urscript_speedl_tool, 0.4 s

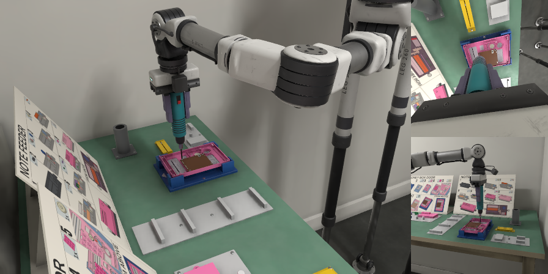R -88 414 869, 0 100 0, 91 0 42, 35. Base. Camera 581, -2 48 88, 100 5 0

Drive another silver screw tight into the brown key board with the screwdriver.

speedl(in_tool([-0.001, 0.001, 0.016, 0.00, 0.00, 0.00]), a=5)
rq_move(197)
set_base([0.000, 0.000, 0.000])
